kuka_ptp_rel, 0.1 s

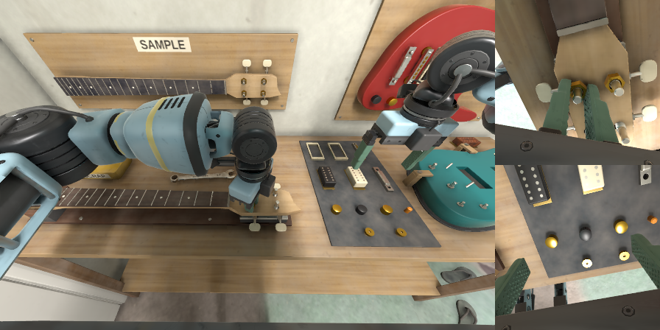R joints 130 58 -89 107 -81 99 50, 479 -309 1016, 0 0 -100, -1 -100 0, 110. L joints 118 13 -90 103 91 -90 -28, 428 -9 924, 0 0 -100, 89 -46 0, 16. Torso joints 398. Base. Camera 198 0 1303, 69 0 -72, 1 -100 0

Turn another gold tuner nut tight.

R: GRIP(109.1)
L: PTP_REL {A1 -0.16, A2 -0.11, A3 0.17, A4 0.23, A5 -0.58, A6 -0.40, A7 -12.20}
L: GRIP(0.0)
